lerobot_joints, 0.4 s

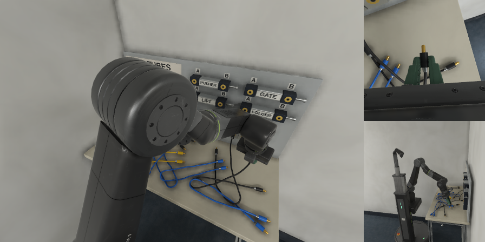R joints 109 37 76 3 44 -8, -197 -565 917, -9 -38 -92, -97 23 0, 13. Torso joints 361. Base. Head -63 37. Camera -132 -79 1417, 36 -71 -60, -89 -45 0
{"j1.pos": 109.2, "j2.pos": 37.3, "j3.pos": 75.8, "j4.pos": 2.9, "j5.pos": 44.2, "j6.pos": -7.5, "grip.pos": 12, "t1.pos": 361.3, "forward.pos": 0.0, "left.pos": 0.0, "turn_left.pos": 0.0, "pan.pos": -63.1, "tilt.pos": 37.1}

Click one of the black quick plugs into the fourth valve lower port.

{"j1.pos": 108.8, "j2.pos": 44.3, "j3.pos": 63.9, "j4.pos": 10.9, "j5.pos": 47.4, "j6.pos": -24.0, "grip.pos": 0, "t1.pos": 361.3, "forward.pos": 0.0, "left.pos": 0.0, "turn_left.pos": 0.0, "pan.pos": -62.9, "tilt.pos": 37.1}
